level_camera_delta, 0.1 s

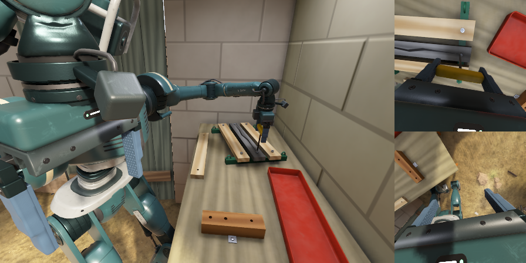R -116 161 171, 0 100 0, -42 0 -91, 110. L 283 351 754, 2 99 11, -4 12 -99, 89. Base. Camera 1322, 0 41 91, 100 0 0

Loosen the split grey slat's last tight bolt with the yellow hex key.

R500500500 L500505499502500500490 B500500500
